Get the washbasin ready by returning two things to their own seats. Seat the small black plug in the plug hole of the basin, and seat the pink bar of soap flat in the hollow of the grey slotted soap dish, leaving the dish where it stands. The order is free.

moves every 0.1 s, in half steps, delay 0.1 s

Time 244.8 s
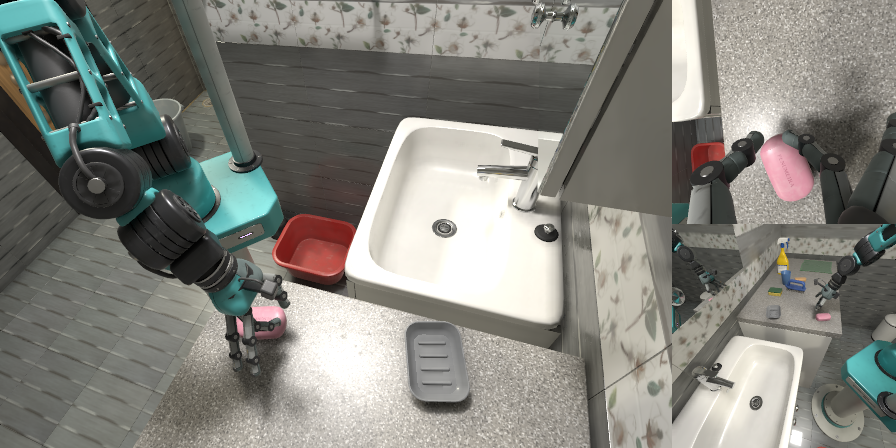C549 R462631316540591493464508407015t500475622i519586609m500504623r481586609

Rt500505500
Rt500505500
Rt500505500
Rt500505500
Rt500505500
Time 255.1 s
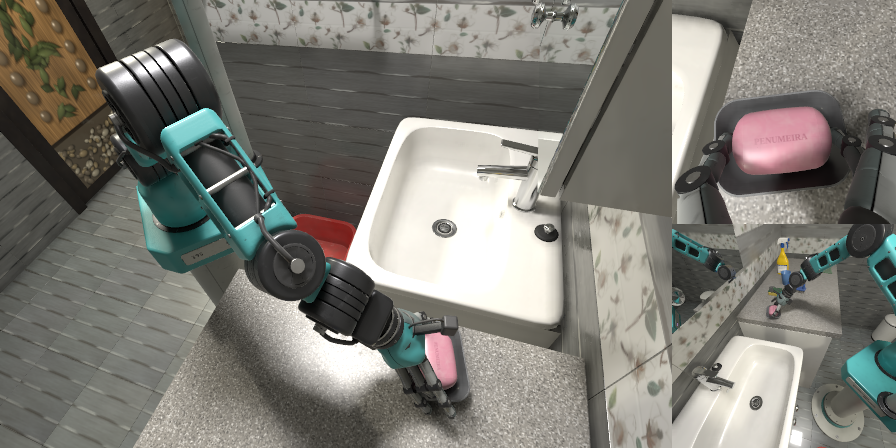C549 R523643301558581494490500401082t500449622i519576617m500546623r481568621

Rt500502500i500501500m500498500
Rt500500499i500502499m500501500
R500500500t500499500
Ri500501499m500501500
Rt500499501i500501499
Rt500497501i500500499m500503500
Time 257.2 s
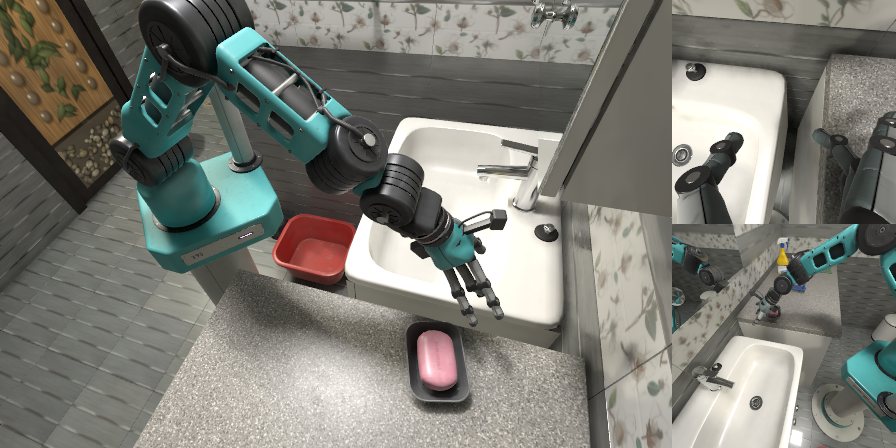C549 R544629331563577491486499401063t500455622i519583611m500533623r481586609

R565520592499504493500t500509499
R565520589498504491500t500509499
R565522589498504491500t500508500
R567522588498504491500t500499500m500497500
R568524586499504493500t500502500i500501499m500491499r500498502
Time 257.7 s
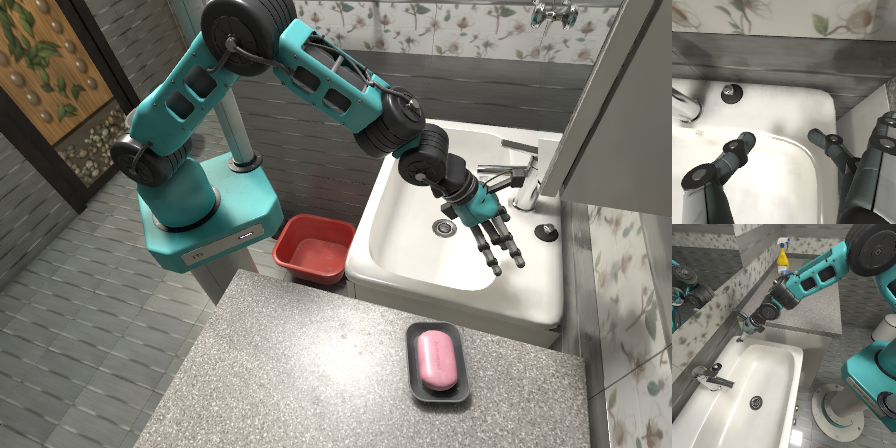C549 R564635357568572486481499402046t500467622i519583611m500528623r481586609

R569526583498504494500t500503500i500503497m500501500r500501500
R568530576498504494500t500502500m500499500
R565534568500504494500t500504500i500503497m500504500
R555536547
R545536530
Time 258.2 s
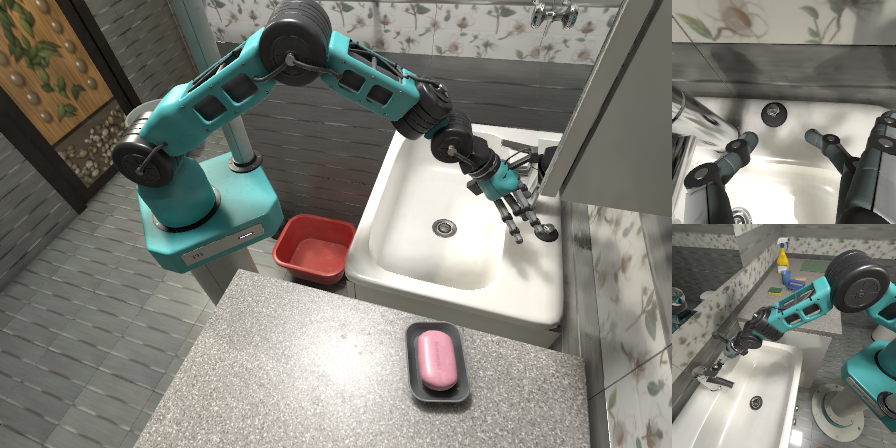C549 R581643377571568483478500403042t500469622i519582612m500526623r481585609

R525524513499500499500
hold
R500498500
hold
R500500500
hold
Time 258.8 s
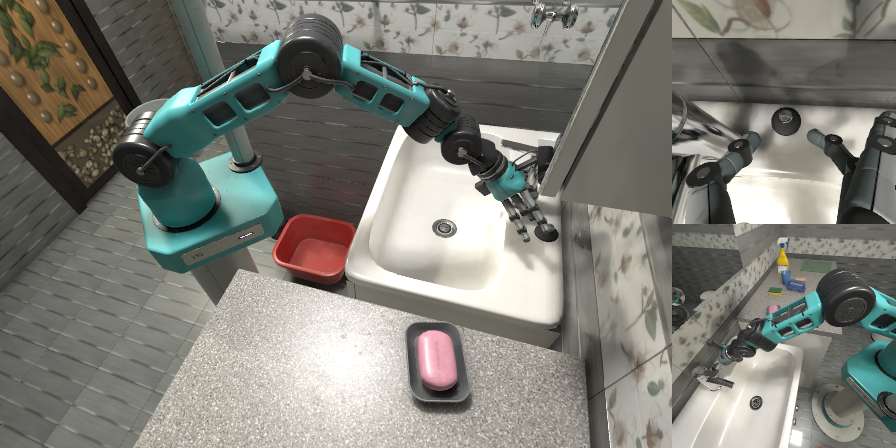C549 R586646380572568483477499403042t500471622i519582612m500527623r481585610

R509512498t500503500i500504496m500497500
R526534493t500505500m500496500
R539550490t500502500m500498500
R539554490t500504499i500503497m500495499r500500499
R533546492t500501500i500504496m500499500r500501499
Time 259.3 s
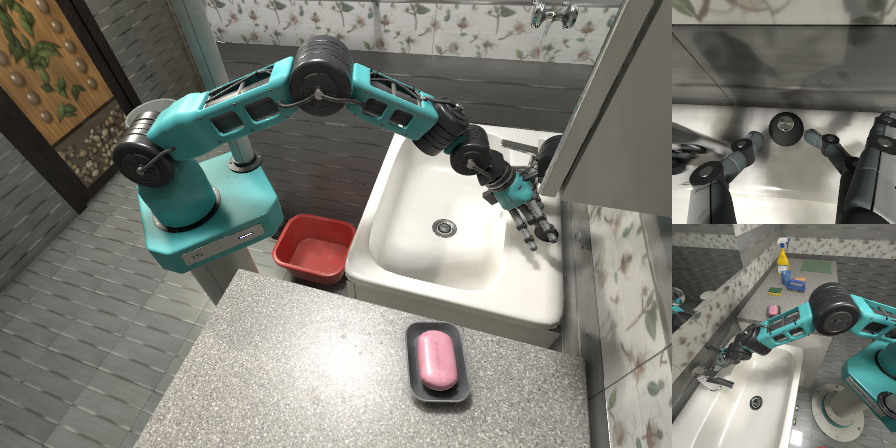C549 R592654378572568483478499403036t500474622i519582612m500525623r481585610

R526538493t500502500m500498500
R517524495t500505499i500503498m500494499r500501499
Rt500501500i500504496m500499500r500502498
R501502499i500503497m500501501r500503497
Ri500503497
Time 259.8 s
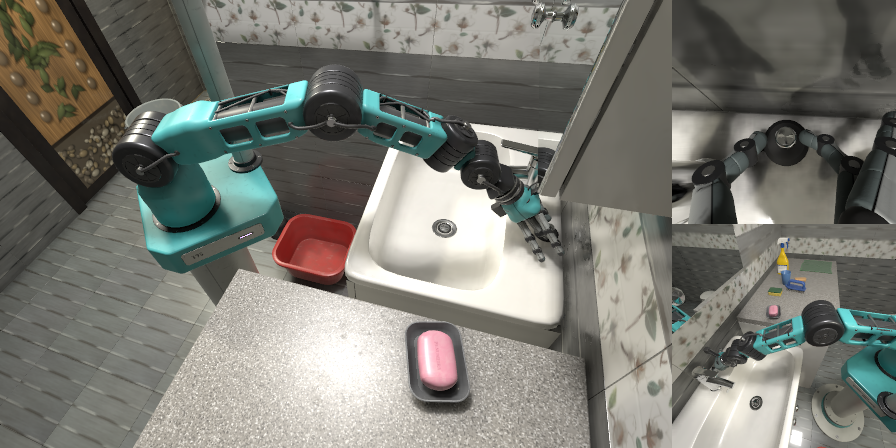C549 R597661377572568483478499403029t500477621i519584611m500521622r481583611

Rt500503501m500498501r500503497
Rt500504500i500501499m500495500
Rt500505500m500495500
Rt500505500m500494500
Rt500505500m500495500
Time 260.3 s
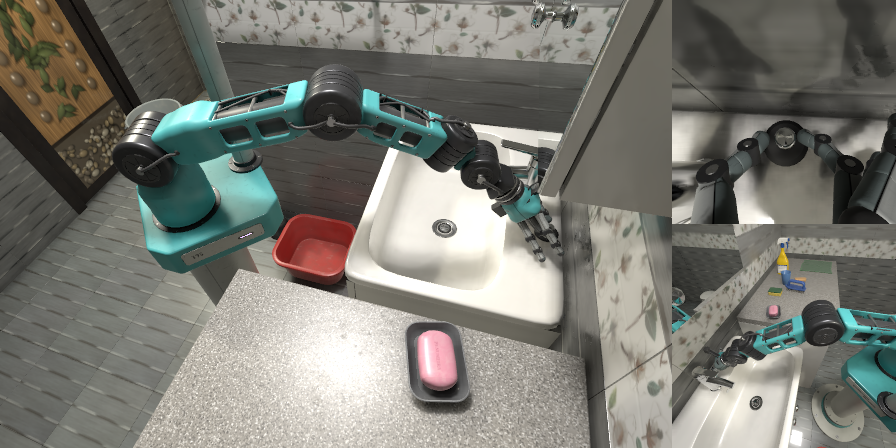C549 R597661377572568483478499403024t500479622i519586608m500518623r481583611

Rt500505500m500494500
Rt500503500m500499500
Rt500503499i500499501m500494498r500502498
Rt500505498i500497503m500490496r500499500
Ri500495504r500497502
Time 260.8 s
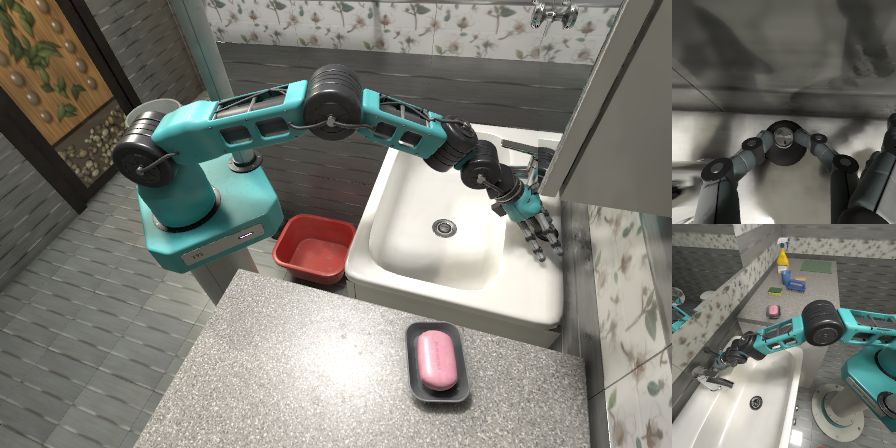C549 R597661377572568483478499403017t500483622i519586609m500515624r481583612

Rt500506498i500495504m500490496r500497502
Ri500495504r500498501
Ri500495504
Ri500494504r500501499
hold
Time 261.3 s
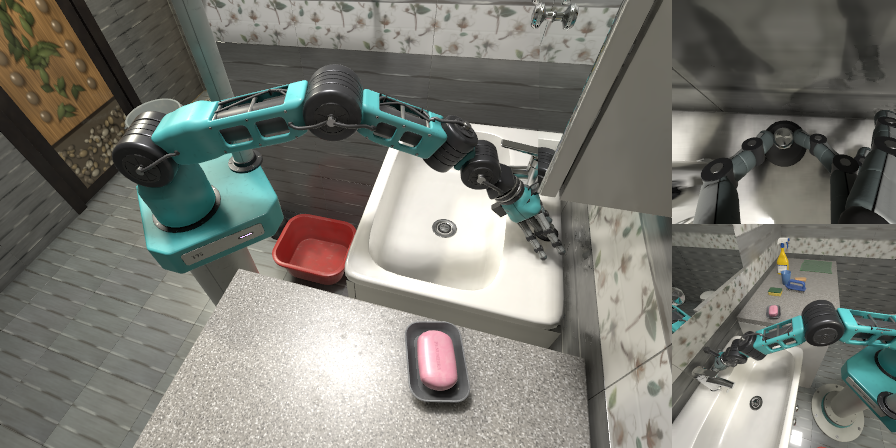C549 R597661377572568483478499403016t500483622i519578615m500514623r481574618

R497490500i500494504
R495474497501500499500i500494503
R476466500503492497500
R449474508503482497500
R427484520500474497500
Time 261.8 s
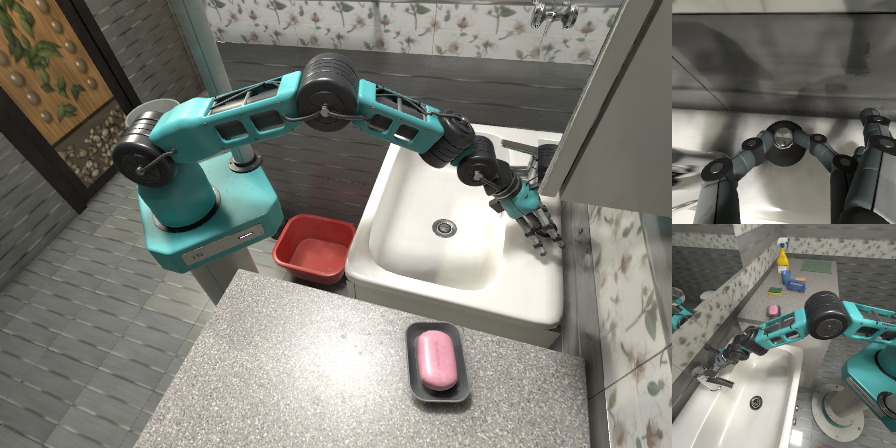C549 R593656377573567487481501402016t500483622i519570619m500514623r481573619

R420492531499468496500
R417498536496464493500
R418502538493462493500
R423518536493462495500
R430538535493464498500
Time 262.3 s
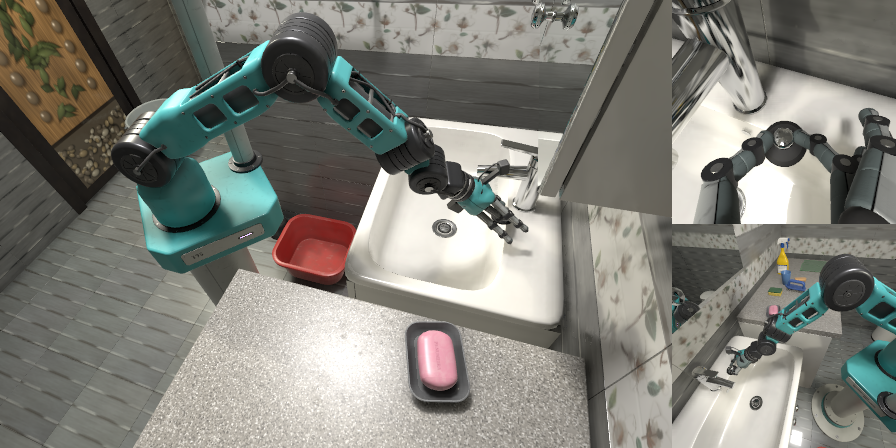C549 R572655386578563507512497401016t500483622i519570619m500514623r481573619

R436558533494464500500
R440568529494462502500
R450568523496462504500
R462560518500462506500
R474550515504464507500
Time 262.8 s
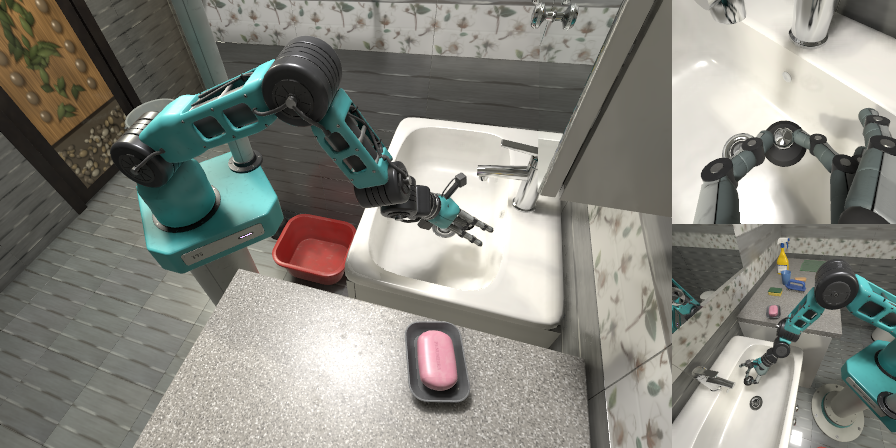C549 R556670394570565529544493411016t500483622i519570619m500514623r481573619

R482542510505466509500
R485534508505470509500
R486528505504476507500
R490518504504484504500
R497508503501492501500
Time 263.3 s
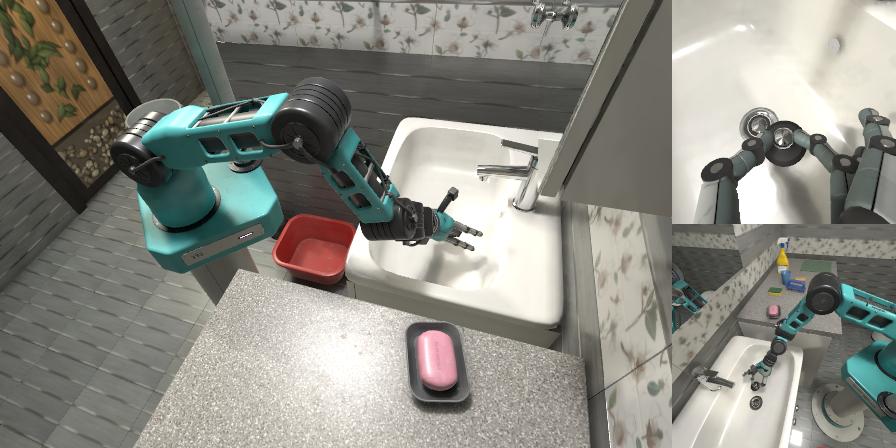C549 R551680397555568549566500425016t500483622i519570619m500514623r481573619

R499502501
hold
hold
R504512526t500514494i500502499m500479491r500505496
R507526553t500525487m500464478
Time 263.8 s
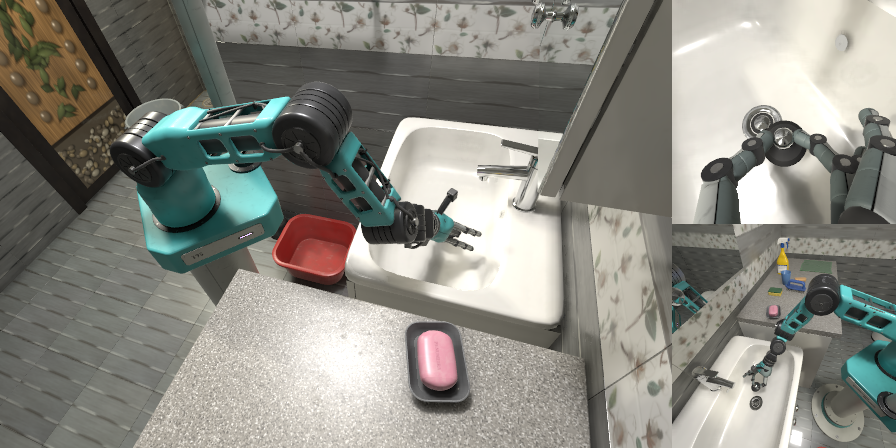C549 R551680397554568550568500427016t500483622i519570619m500514623r481573619

R509538564t500533479i500500501m500456464r500504497
R508538554500500500500i500497502r500503498
R505540539i500496502m500456463
R501540523r500502499
R501534510i500497501
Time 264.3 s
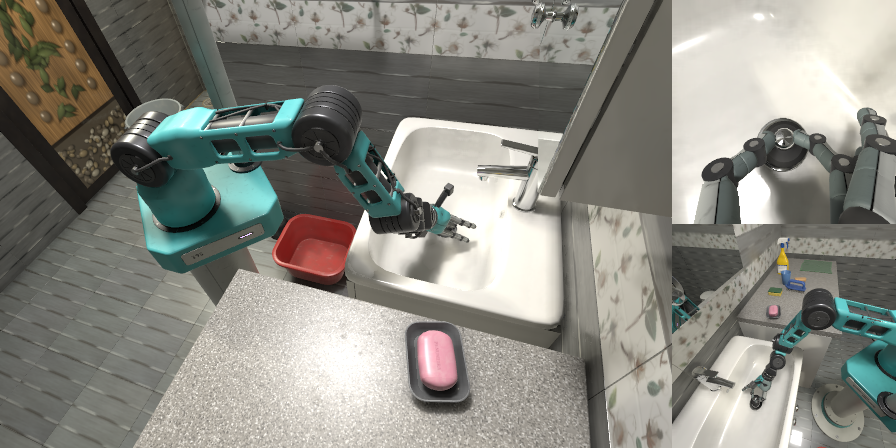C549 R553690410554568550568500427013t500486621i519568621m500513623r481573619

R501524504
R500512500
hold
hold
hold
R501506501
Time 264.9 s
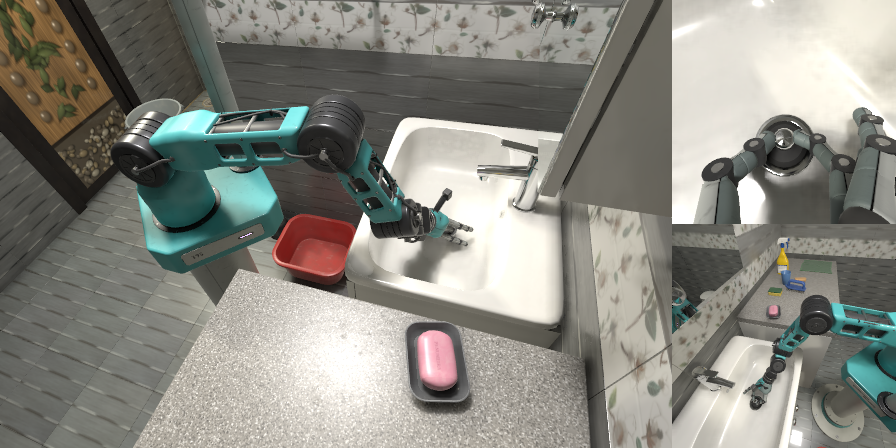C549 R553695411554568550568500427013t500486621i519566621m500513623r481575618

R503514503
R503518503
R503518503
R504522502
R505524503
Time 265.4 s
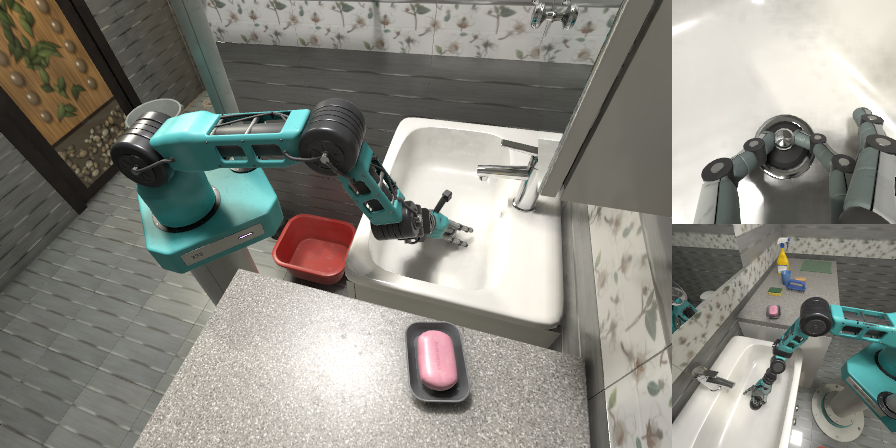C549 R554696412554567550568500427012t500486620i519566621m500513622r481575618

hold
hold
R501514501t500525487m500464476
R501508501t500509497m500486495
R501504501t500499500m500499500
R500502500m500499500
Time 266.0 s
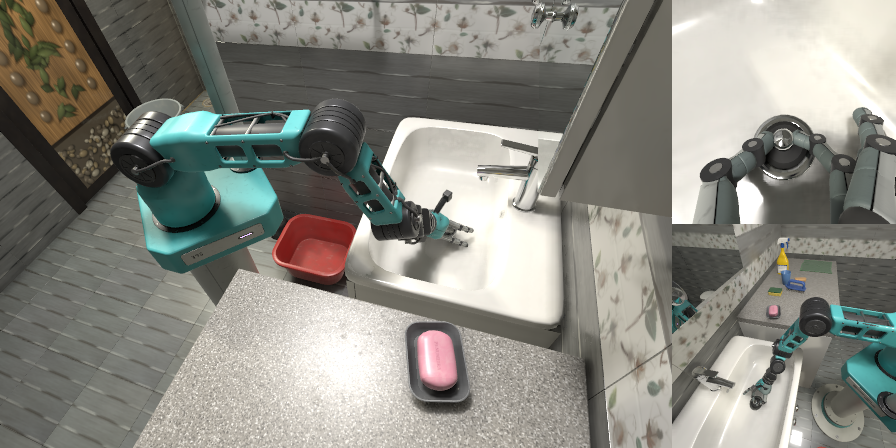C549 R554696412554567550568500427013t500485620i519566621m500513622r481575618

R500502500m500500499
Rt500500499m500500499
Rt500498500m500502500
Rt500494500i500507497m500507500r500504497
Rt500492501i500511494m500509501r500507494
Rt500494501i500512493m500506501
Rt500498501i500511493
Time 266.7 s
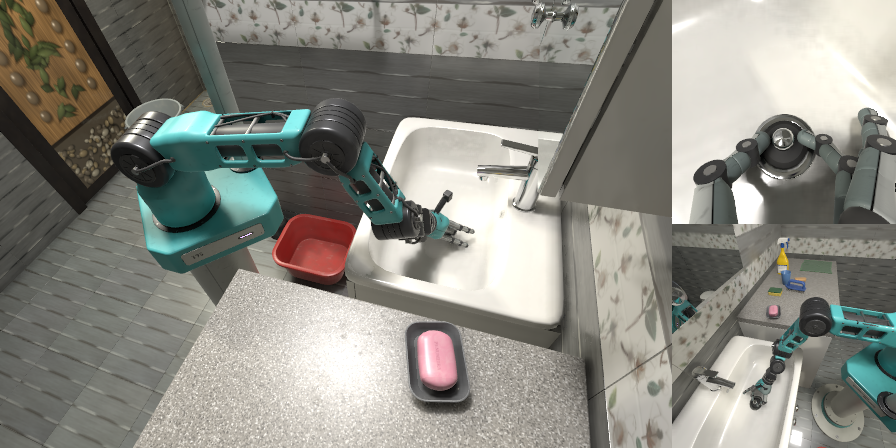C549 R554697412554568550568500427027t500478621i519571619m500520622r481576617

Ri500509493
R500496500t500498500i500507494m500502500r500510492
R499476499t500494500m500506500
R495454494t500491500m500509500r500507494
R481434482t500491500i500502499m500509500
